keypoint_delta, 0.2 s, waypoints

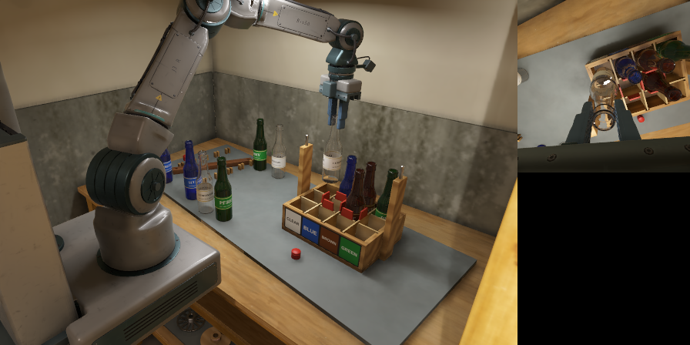R 211 325 966, 0 100 0, 49 0 -87, 27. Base. Camera 1477, 0 44 90, 100 0 0

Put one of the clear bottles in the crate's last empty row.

R501522501503500490493500507 B500500500
